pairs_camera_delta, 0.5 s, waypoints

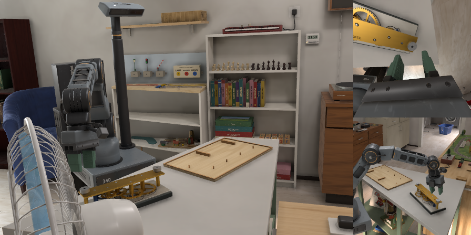R -269 138 1005, 7 100 4, -47 6 -88, 44. Base. Camera 512, -5 -97 -24

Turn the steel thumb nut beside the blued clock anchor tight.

position x=-5 y=-43 z=+15 rotation rx=-19.7 ry=+1.5 rz=-2.0 | base forward=+0 left=+0 turn_left=+0.0
